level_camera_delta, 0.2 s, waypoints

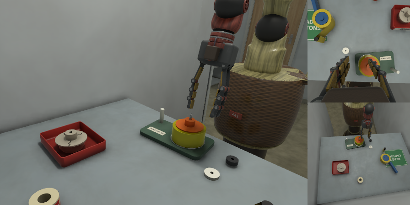R 156 229 563, -16 97 -18, -77 -1 64, 65. Base. Camera 396, 2 37 93, 100 -6 0

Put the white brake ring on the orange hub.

R514508453508492493502 B500500500
